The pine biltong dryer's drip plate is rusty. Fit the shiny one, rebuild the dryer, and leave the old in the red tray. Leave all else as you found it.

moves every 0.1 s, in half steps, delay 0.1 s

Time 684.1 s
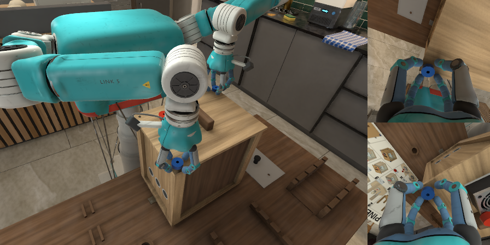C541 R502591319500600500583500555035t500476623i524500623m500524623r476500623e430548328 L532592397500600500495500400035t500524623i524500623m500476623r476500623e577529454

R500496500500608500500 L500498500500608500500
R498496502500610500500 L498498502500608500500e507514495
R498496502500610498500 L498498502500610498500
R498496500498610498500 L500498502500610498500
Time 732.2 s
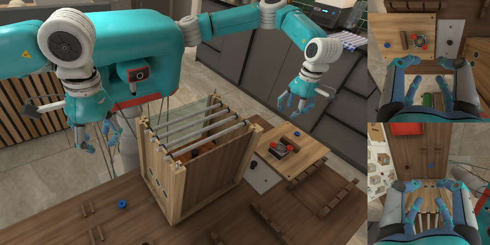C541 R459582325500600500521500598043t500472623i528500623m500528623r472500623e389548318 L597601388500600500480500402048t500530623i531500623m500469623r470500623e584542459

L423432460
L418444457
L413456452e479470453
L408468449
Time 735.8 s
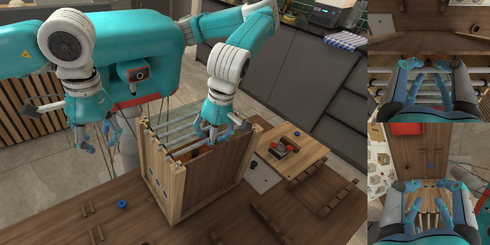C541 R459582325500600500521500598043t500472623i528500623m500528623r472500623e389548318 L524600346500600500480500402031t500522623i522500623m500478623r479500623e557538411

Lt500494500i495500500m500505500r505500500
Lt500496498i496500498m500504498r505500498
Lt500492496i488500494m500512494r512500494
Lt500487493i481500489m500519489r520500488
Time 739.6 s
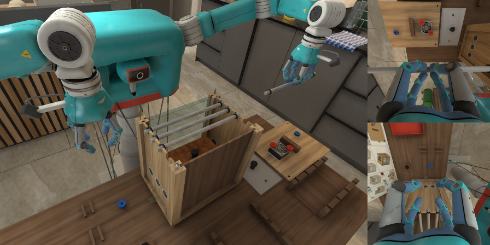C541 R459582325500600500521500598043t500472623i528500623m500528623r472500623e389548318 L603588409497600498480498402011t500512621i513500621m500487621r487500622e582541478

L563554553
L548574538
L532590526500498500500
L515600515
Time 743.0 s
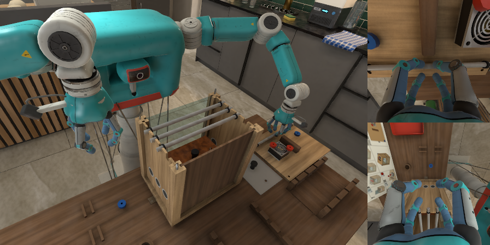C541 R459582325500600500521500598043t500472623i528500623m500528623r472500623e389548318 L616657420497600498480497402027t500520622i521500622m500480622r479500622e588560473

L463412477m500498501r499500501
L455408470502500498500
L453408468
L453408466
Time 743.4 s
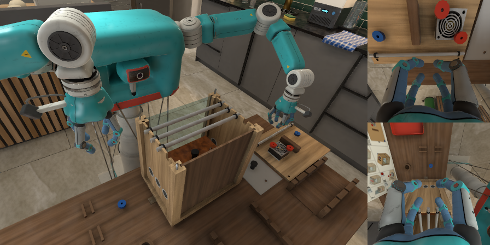C541 R459582325500600500521500598043t500472623i528500623m500528623r472500623e389548318 L609640415498600498480498402030t500522623i522500623m500478623r478500623e586554477

L453410468
L453408468502502500500e493468493
L451410469e491466487
L451410467
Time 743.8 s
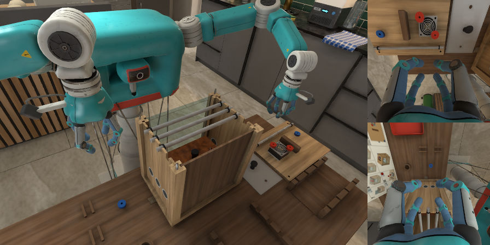C541 R459582325500600500521500598043t500472623i528500623m500528623r472500623e389548318 L599621408498600499480498402031t500522623i522500623m500478623r478500623e585548477

L451412467
L446414464502500500500
L439420459
L434428456
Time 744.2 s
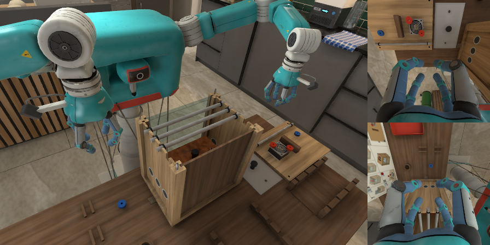C541 R459582325500600500521500598043t500472623i528500623m500528623r472500623e389548318 L586600399499600500480500402031t500522623i522500623m500478623r478500623e583540471

L430438453
L425448449
L418460445500500500500e483470436
L416472443e479470433
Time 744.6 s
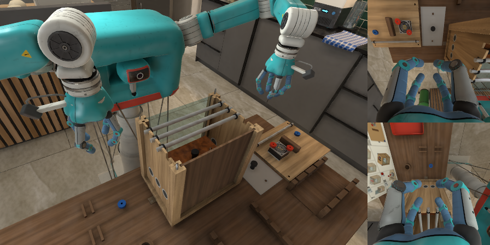C541 R459582325500600500521500598043t500472623i528500623m500528623r472500623e389548318 L571587388499600500480500402031t500522623i522500623m500478623r478500623e580534458

L414482443
L412490444
L411494442
L411498442
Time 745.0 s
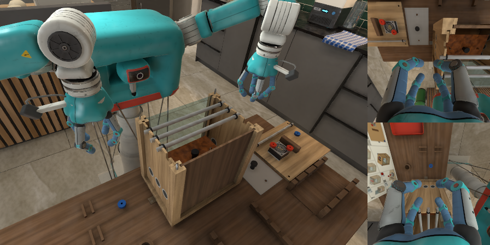C541 R459583325500600500521500598043t500472623i528500623m500528623r472500623e389548318 L554584377500600500480500402031t500522623i522500623m500478623r478500623e576531446

L411498442
L411498442e451486424
L411498442
L416502445
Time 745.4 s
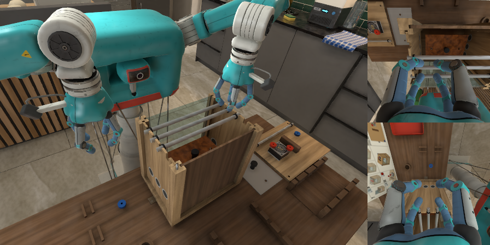C541 R459582325500600500521500598043t500472623i528500623m500528623r472500623e389548318 L535585364500600500480500402031t500522623i522500623m500478623r478500623e567528429

L433522458
L456542472
L477550486
L491548496
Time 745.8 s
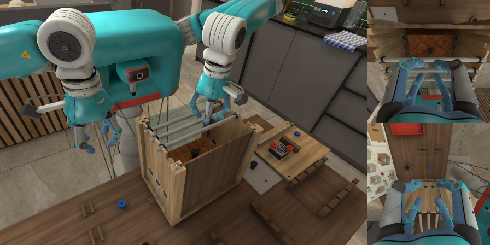C541 R459583325500600500521500598043t500472623i528500623m500528623r472500623e389548318 L520590354500600500480500402031t500522623i522500623m500478623r478500623e557530416

L498540500
L500530502
L500516502
hold
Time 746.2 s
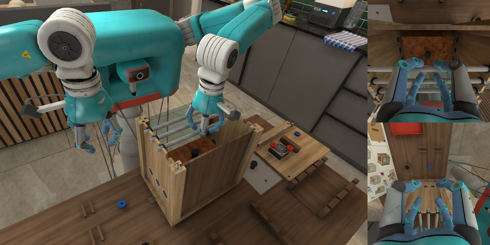C541 R459582325500600500521500598043t500472623i528500623m500528623r472500623e389548318 L519599353500600500480500402031t500522623i522500623m500478623r478500623e558534414

hold
hold
hold
Lt500496501i495500500m500505500r506500500
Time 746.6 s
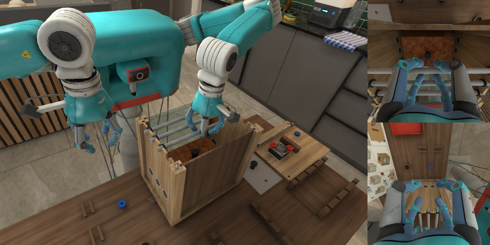C541 R459582325500600500521500598043t500472623i528500623m500528623r472500623e389548318 L519600353500600500480500402031t500522623i522500623m500478623r478500623e558534414

hold
Lt500495500i495500500m500505500r506500500
Lt500495500i495500500m500505500r505500500
Lt500495497i493500497m500506497r507500496
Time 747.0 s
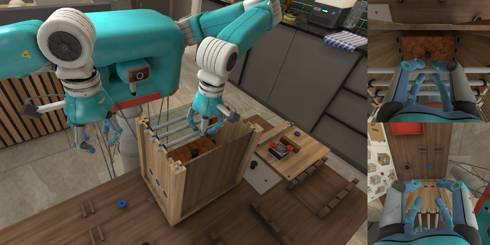C541 R459582325500600500521500598043t500472623i528500623m500528623r472500623e389548318 L519600353500600500480500402023t500518623i518500623m500482623r482500624e558534414

Lt500491495i486500493m500513493r515500492
Lt500490494i484500491m500516491r517500490
Li486500492m500513493r515500492
L500490502
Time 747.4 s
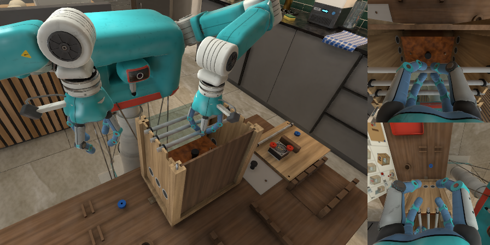C541 R459582325500600500521500598043t500472623i528500623m500528623r472500623e389548318 L519600353500600500480500402013t500513621i514500622m500487621r486500622e558534414

L500476502
L498466502t500494497
L498464502t500493497i485500492m500514492r516500491
L498474500t500491495i483500489m500517490r518500489
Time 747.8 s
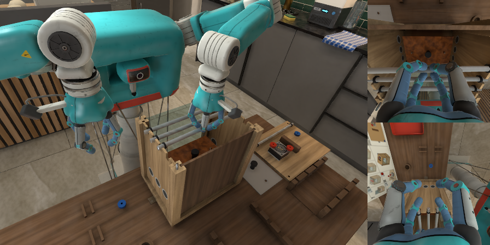C541 R459582325500600500521500598043t500472623i528500623m500528623r472500623e389548318 L519595354500600500480500402012t500512621i513500621m500487621r487500622e558532415

L498486500t500494498i487500493m500512494r514500493
L498494502t500494497i486500492m500513493r515500492
Lt500492496i484500491m500516491r517500490
Lt500490494i482500489m500518489r519500488
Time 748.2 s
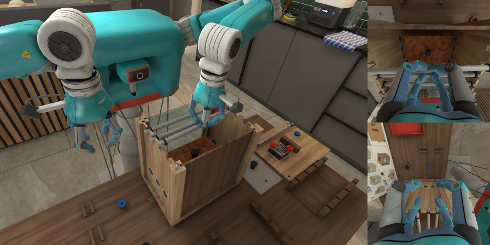C541 R459582325500600500521500598043t500472623i528500623m500528623r472500623e389548318 L519593353500600500480500402012t500512621i513500621m500487621r487500622e558532415

Li481500488m500519488r520500487
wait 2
L503476507
L513458516
L538462539e527480546
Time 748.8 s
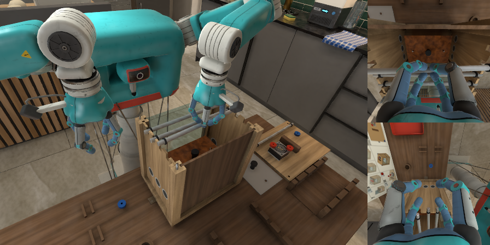C541 R459583325500600500521500598043t500472623i528500623m500528623r472500623e389548318 L519591354500600500480500402012t500512621i513500621m500487621r487500622e558531416

L563478563e548486570
L576490575e557496585
L578496578500502502500e556504589
L578498576
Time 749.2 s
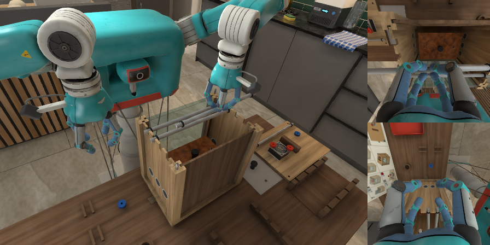C541 R459583325500600500521500598043t500472623i528500623m500528623r472500623e389548318 L534586367499600499480499402012t500512621i513500621m500487621r487500622e570528435

L578496576498500500500
L578496578
L578498578
L578498576
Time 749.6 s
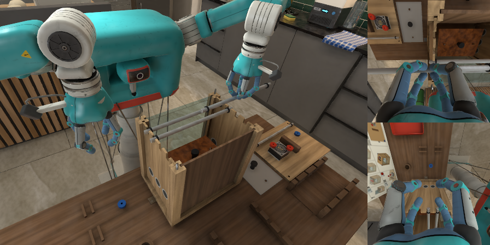C541 R459582325500600500521500598043t500472623i528500623m500528623r472500623e389548318 L551586384498600498479498402012t500512621i513500621m500487621r487500622e579532456

L578496578e512514595
L576496579500500502500
L576498577
L578504576i481499488r521499487
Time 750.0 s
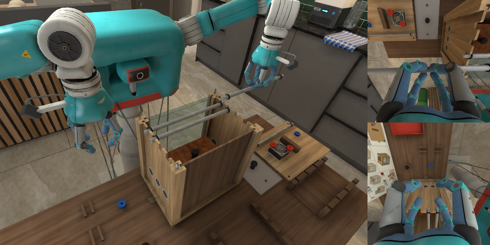C541 R459582325500600500521500598043t500472623i528500623m500528623r472500623e389548318 L569586401497600498479498402012t500512621i513500621m500487621r487500622e581537476

L576512575500500500500
L571532572
L561552563t500491495i481499488r521499487
L546574546500500500500i481499488r521499487
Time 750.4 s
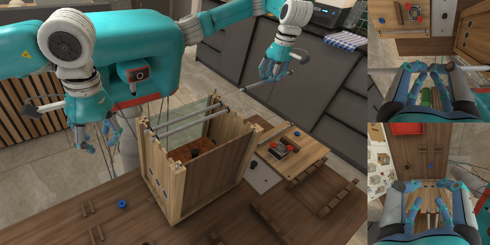C541 R459582325500600500521500598043t500472623i528500623m500528623r472500623e389548318 L585592416496600498479497402012t500512621i513500621m500487621r487500622e579543491

L530592531i481499488r521499487
L517602515i481499488r521499487
L505604505i481499488r521499486
L500606500i481499488r521499486
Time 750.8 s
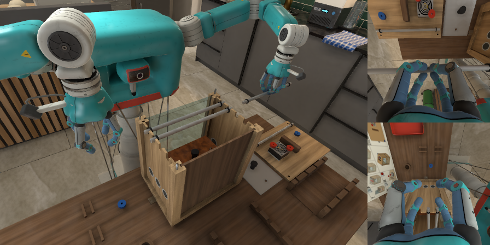C541 R459582325500600500521500598043t500472623i528500623m500528623r472500623e389548318 L591613422496600498479497402012t500512621i513500621m500487621r487500622e580547493

L500606500i481499488r521499486e513512475
L498606500i481498488r521498486e516514466
L500604500i481498488r521498486e517520464
L500606502i481498487r521498486e519528460
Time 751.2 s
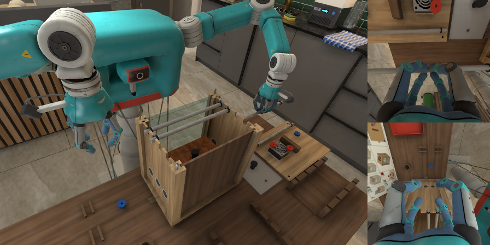C541 R459582325500600500521500598043t500472623i528500623m500528623r472500623e389548318 L591634422496600498479497402012t500512621i513500621m500487621r487500622e583549488

L498602500i480498487r521498486
L498586500i481498488r521498486
L498570500i481498488r521498486
L500548502i481498488r521498486
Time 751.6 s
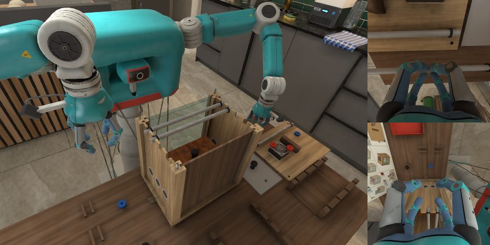C541 R459583325500600500521500598043t500472623i528500623m500528623r472500623e389548318 L591657422496600498479498402012t500512621i513500621m500487621r487500622e587556478

L500532502i481498488r521498486
L498514500i481498488r521498486
Li481498488r521498486
Li481498488r520498487
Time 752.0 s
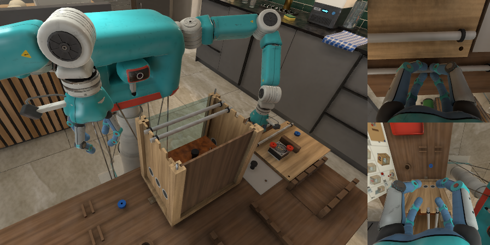C541 R459582325500600500521500598043t500472623i528500623m500528623r472500623e389548318 L591665422496600498479497402011t500512621i513500621m500487621r487500622e588560475

Li481498488r520498487
Lt500493497i485498492m500515492r516498491
Lt500498499i495499497m500505497r506499497
Lt500501500i501500500m500499500r499500500
L500500502t500502500i502500500m500498500r498500500
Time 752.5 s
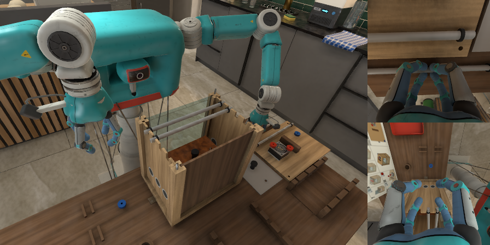C541 R459582325500600500521500598043t500472623i528500623m500528623r472500623e389548318 L591665422496600498479497402012t500512621i513500621m500486621r487500622e588560475

Lt500503500i503500500m500497500r497500500
Lt500504500i504500500m500496500r496500500
Lt500507501i507500501m500493501r493500500
Lt500509502i507500502m500492502r492500501
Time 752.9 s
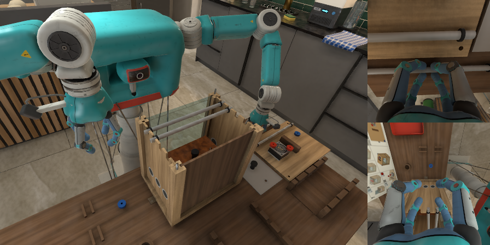C541 R459582325500600500521500598043t500472623i528500623m500528623r472500623e389548318 L591665422496600498479497402018t500515621i516500621m500483621r484500622e588560475

Lt500506502i504500501m500495501r495500501
Li502500501m500498501
hold
hold
L498492500
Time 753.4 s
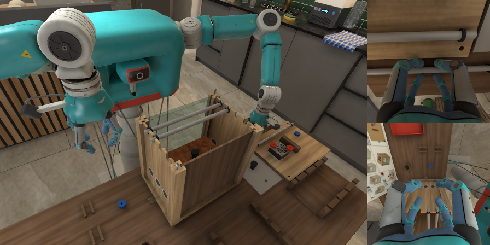C541 R459582325500600500521500598043t500472623i528500623m500528623r472500623e389548318 L591665422496600498479497402033t500523623i522500623m500477623r477500623e588560475

L498476500
L498454500
L495430495
L488412488
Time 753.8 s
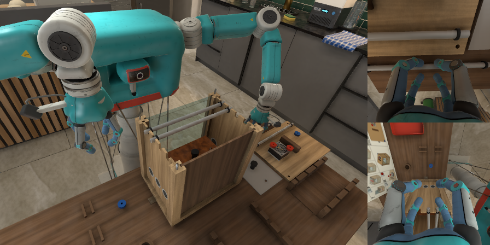C541 R459582325500600500521500598043t500472623i528500623m500528623r472500623e389548318 L591660422496600498479497402033t500523623i522500623m500477623r477500623e587558477

L480402481e488462521
L477398478502500498500
L475396474
L475398476
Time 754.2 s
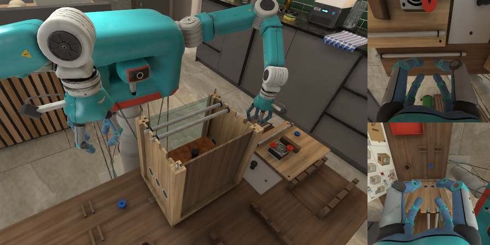C541 R459582325500600500521500598043t500472623i528500623m500528623r472500623e389548318 L586637417498600498479498402033t500523623i522500623m500477623r477500623e584549483

L475396476
L475398474502500500500
L472398473502500498500
L470400473e493470483
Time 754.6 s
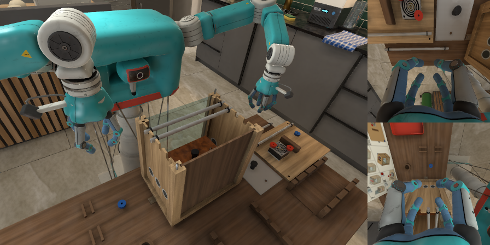C541 R459582325500600500521500598043t500472623i528500623m500528623r472500623e389548318 L581615411498600499479499402033t500523623i522500623m500477623r477500623e583544483

L463404468
L456410462502500500500
L446420455
L437432449
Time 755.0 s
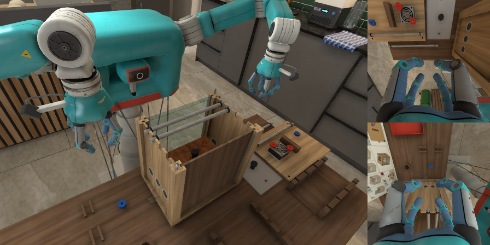C541 R459582325500600500521500598043t500472623i528500623m500528623r472500623e389548318 L574597405499600499479499402033t500523623i522500623m500477623r477500623e581539477

L426446445
L419460440e483464424
L417476439
L414488437
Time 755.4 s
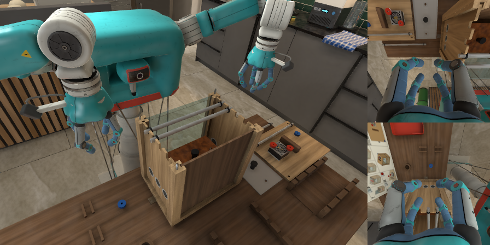C541 R459582325500600500521500598043t500472623i528500623m500528623r472500623e389548318 L559586393499600500479500402033t500523623i522500623m500477623r477500623e579532463

L413496440500500500500
L411498440
L410498438e459480414
L412498438
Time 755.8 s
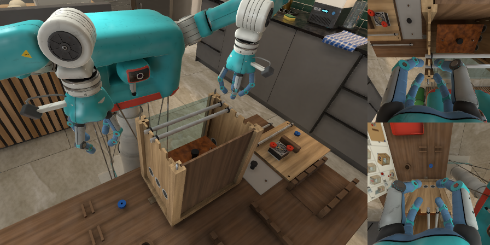C541 R459582325500600500521500598043t500472623i528500623m500528623r472500623e389548318 L537584377500600501479501402033t500523623i522500623m500477623r477500623e570526439

L413498440
L415502441
L432520452
L451540469
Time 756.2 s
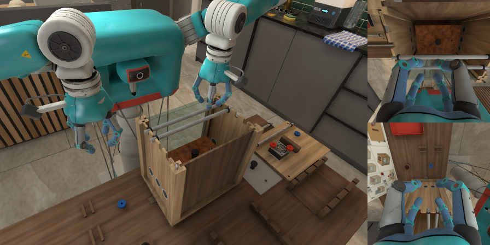C541 R459583325500600500521500598043t500472623i528500623m500528623r472500623e389548318 L519585364500600500479500402033t500523623i522500623m500477623r477500623e559526422

L477550484
L493548497
L498542502e503512493
L498532502
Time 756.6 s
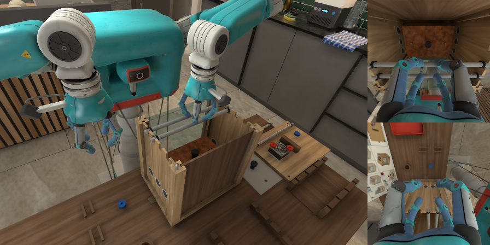C541 R459583325500600500521500598043t500472623i528500623m500528623r472500623e389548318 L514596361500600500479500402033t500523623i522500623m500477623r477500623e558529417

L498514502
L500502502
hold
hold
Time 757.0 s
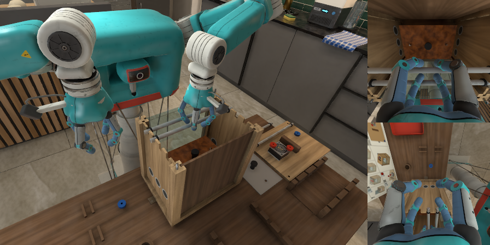C541 R459582325500600500521500598043t500472623i528500623m500528623r472500623e389548318 L514600361500600500479500402033t500523623i522500623m500477623r477500623e558530417

hold
Lt500495500i495500500m500505500r505500500
hold
Lt500495500i495500500m500505500r505500500
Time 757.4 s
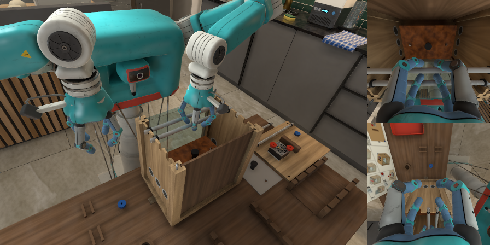C541 R459582325500600500521500598043t500472623i528500623m500528623r472500623e389548318 L514600361500600500479500402031t500522623i522500623m500478623r478500623e558530417

Lt500495500i495500500m500505500r505500500
Lt500498499i497500499m500503499r503500499
Lt500493497i489500495m500511495r511500495
Lt500488494i481500490m500519490r519500490
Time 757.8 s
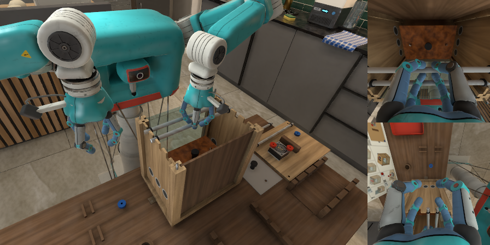C541 R459582325500600500521500598043t500472623i528500623m500528623r472500623e389548318 L514600361500600500479500402019t500516623i516500623m500483623r484500623e558530417

Lt500485492i478500487m500522487r522500487
L498490500m500519488r519500488
L498476500
L498466502t500490494i480500487m500519488r520500488
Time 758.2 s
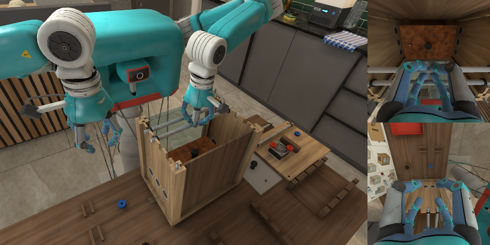C541 R459583325500600500521500598043t500472623i528500623m500528623r472500623e389548318 L514599361500600500479500402011t500512621i513500622m500487621r487500622e558529417

L500464502
L500474502
hold
L498494502
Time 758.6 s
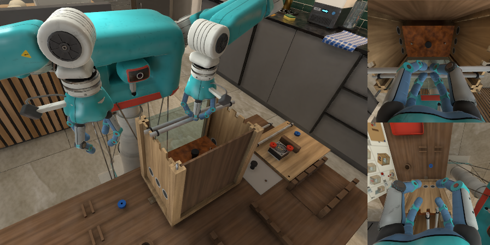C541 R459582325500600500521500598043t500472623i528500623m500528623r472500623e389548318 L514593361500600500479500402012t500512621i513500622m500487621r487500622e558528418

hold
hold
hold
L503476506
L513458516
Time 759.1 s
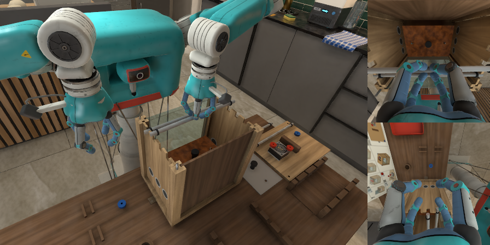C541 R459583325500600500521500598043t500472623i528500623m500528623r472500623e389548318 L514592361500600500479500402012t500512621i513500622m500487621r487500622e558527419

L538464539
L563480563
L578490575e556500587
L580496576e553504594
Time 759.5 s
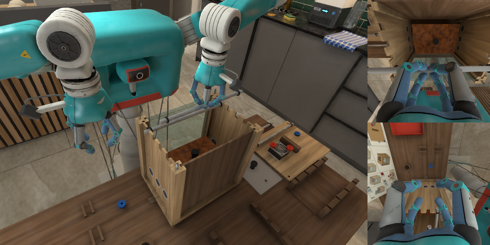C541 R459583325500600500521500598043t500472623i528500623m500528623r472500623e389548318 L525586371500600500479500402011t500512621i513500622m500487621r487500622e567525433

L578498576500500500500e547510597
L578498576e544516599
L578498578e536520599
L578496576500500500500e528522601
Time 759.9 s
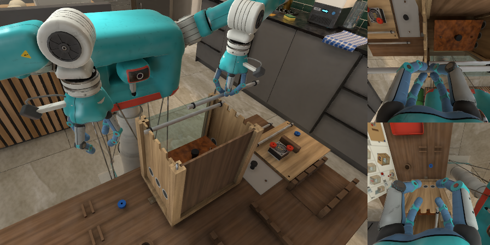C541 R459582325500600500521500598043t500472623i528500623m500528623r472500623e389548318 L542586387499600499479499402011t500512621i513500622m500487621r487500622e577529455

L578496576e520526602
L578498576e511526600
L578498578
L578498576500500500500t500491495i480499487r520499487
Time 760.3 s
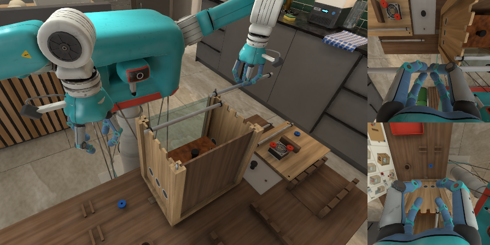C541 R459582325500600500521500598043t500472623i528500623m500528623r472500623e389548318 L560586403499600499479499402011t500512621i513500622m500487621r487500622e580535477

L578504576
L578512576
L573532569
L563552561
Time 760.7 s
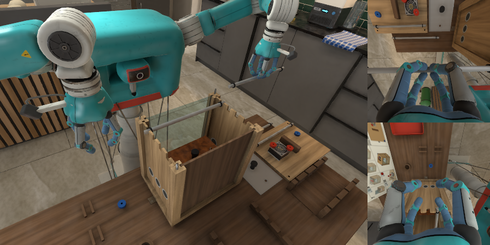C541 R459582325500600500521500598043t500472623i528500623m500528623r472500623e389548318 L577589420498600499479498402012t500512621i513500622m500487621r487500622e578542495

L546574546500500500500
L530592529
L515602515
L505604505
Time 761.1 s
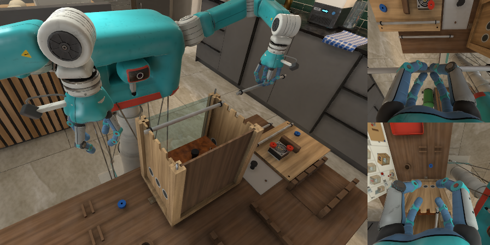C541 R459582325500600500521500598043t500472623i528500623m500528623r472500623e389548318 L586607428498600499479498402012t500512621i513500622m500487621r487500622e576546501

L500604502
L500606500i480499487r520499486
L498606500
L500606500e522512455
